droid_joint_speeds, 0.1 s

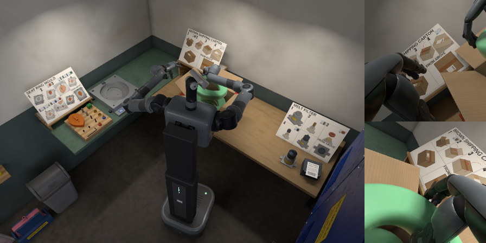R joints 85 30 -86 81 54 -40 53, 680 120 310, 14 9 -99, 80 58 16, 58, tips 17 10 124, 27 85 125, 6 85 124, -16 80 121. L joints -2 62 4 116 64 -35 1, 608 363 347, 49 -18 -85, -80 29 -52, 96, tips 17 13 122, 29 -106 123, 6 -107 125, -18 -107 121. Torso joints 834. Base. Camera -936 -394 1694, 60 28 -75, 40 -92 -2

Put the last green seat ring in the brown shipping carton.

[-0.22, -0.16, -0.06, -0.19, -0.26, 0.07, 0.13, 0.55, 0.000, 0.000, 0.000, 0.000, 0.000, 0.000, 0.000, 0.000, 0.000, 0.000, 0.000, 0.000, 0.00, 0.00, 0.01, -0.01, 0.02, 0.00, -0.01, 0.00, 0.000, 0.000, 0.000, 0.000, 0.000, 0.000, 0.000, 0.000, 0.000, 0.000, 0.000, 0.000, -0.001, 0.000, 0.000, 0.00]
